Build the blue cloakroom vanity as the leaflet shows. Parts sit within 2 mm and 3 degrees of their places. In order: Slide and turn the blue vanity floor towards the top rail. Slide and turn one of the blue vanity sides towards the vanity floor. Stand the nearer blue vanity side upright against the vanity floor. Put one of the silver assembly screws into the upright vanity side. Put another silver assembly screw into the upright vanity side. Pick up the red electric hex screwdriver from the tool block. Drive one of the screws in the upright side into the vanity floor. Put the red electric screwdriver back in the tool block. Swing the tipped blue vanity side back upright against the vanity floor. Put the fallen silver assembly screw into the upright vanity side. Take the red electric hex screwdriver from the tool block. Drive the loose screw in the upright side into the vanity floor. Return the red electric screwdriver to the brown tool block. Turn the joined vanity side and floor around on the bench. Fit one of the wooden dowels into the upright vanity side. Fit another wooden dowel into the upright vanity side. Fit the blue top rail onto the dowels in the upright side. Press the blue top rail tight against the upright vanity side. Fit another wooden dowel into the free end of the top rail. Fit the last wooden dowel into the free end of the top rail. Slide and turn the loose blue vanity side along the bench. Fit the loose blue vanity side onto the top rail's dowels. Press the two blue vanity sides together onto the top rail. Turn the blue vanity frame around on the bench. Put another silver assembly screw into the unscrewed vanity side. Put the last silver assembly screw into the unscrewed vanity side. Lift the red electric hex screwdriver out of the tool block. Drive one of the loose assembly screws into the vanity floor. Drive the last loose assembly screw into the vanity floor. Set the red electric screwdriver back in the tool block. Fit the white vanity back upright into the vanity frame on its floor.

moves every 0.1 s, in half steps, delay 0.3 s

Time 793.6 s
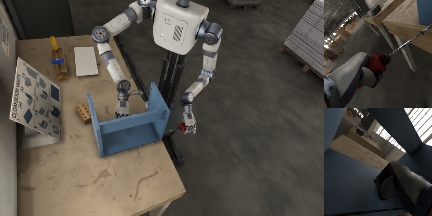C550 R488743410507589456508455411000t521544580i517546624m506544574r490540566l478539560e444668510 L584765428501598482469518593001t515465622i522442624m505456619r488450620l473402606e625721528

R521526466 L500498500t503480493l500497499
R510532489
R503530501 Lm500501500l500496498
R499526503 Lt503479492m500502498r500502499l499500500
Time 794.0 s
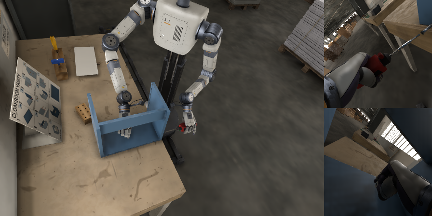C550 R494746394507590457514457411000t521544580i517546624m506544574r490540566l478539560e458672501 L584765428501598482469518593001t515465622i522442624m505456619r488450620l473402606e625721528

R500524504 Ll499500500
R502532506500498500500
R500540504i500502501
R500544504i500503501 Lt503480493m500501500l500499499
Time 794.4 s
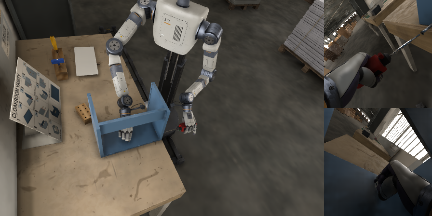C550 R495750394507590456514456411000t521544580i517546624m506543574r490540566l478539560e461677502 L584765428501598481469518593000t515464622i522442624m505456619r488450620l472399604e625721528

R500546504i500502501
R501548502i500499500 Ll500498499
Ri500497499 Ll501516506
Ri500496499 Ll501507504
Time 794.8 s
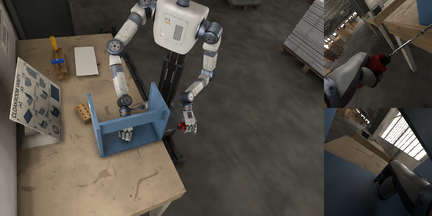C550 R495750395508589455514454412000t521544580i517551625m506544574r490540566l478539560e461680504 L584764429501598481469518593000t515464622i522442624m505456619r488450620l472399604e625721528

Ri501495499 Ll501505502
Ri501495498 Ll500504501
Ri501494498 Ll500501501
Ri501495499 Ll500499500
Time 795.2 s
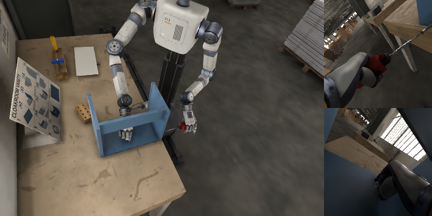C550 R495750395508588454514453413000t521544580i517551626m506543574r490540566l478539560e461680504 L584764429501598481469518593001t516464622i522442624m505456619r488450620l472407608e625721528

L498506489
Ri501493498 L498508485
Ri501493498 L498508485
hold
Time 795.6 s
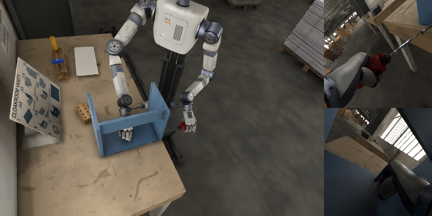C550 R495750395508588454514453413000t521544580i517551625m506543574r490540566l478539560e461680504 L584764429501598481469518593001t516465622i522442624m505456619r488451620l472409609e625721528

hold
hold
L495504492502500499500
Ri501493498 L491504489
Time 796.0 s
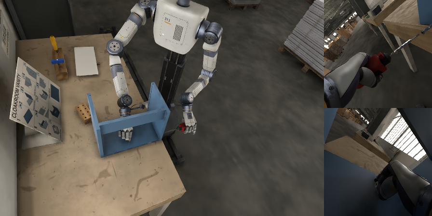C550 R495750395508588454514453413000t521544580i517550625m506543574r490540566l478539560e461680504 L584765428501598481469518593001t516465622i522442624m505456619r488450620l472409608e625721527

L488504489502498499500
L488504489
Ri501492497 L489504490502500499500t501479492m500500501r500501500l502500500
Ri502491497 L491504489
Ri502490496 L492504491t502480493l501498499e504500491
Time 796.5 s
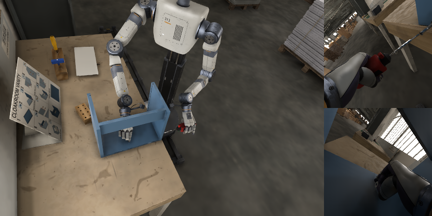C550 R495750395508588454514453413000t521544580i517550625m506544574r490540566l478539560e461680504 L582765428502598481468518593001t516465622i522442624m505456619r488450620l472409608e623722526

L492504491e509498485
Ri502490496 L491502489m500501499r500500499e508498486
hold
L491502489
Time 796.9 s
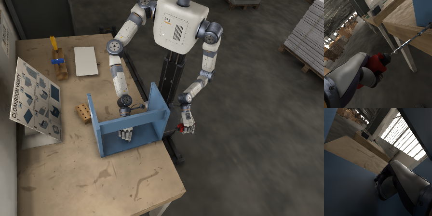C550 R495750394508588454514453413000t521544580i517550625m506544574r490540566l478539560e461680504 L581765427502598481469518593001t515465622i522442624m505455620r488450621l473408608e624722525

Ri501489496
hold
Ri501488495
hold
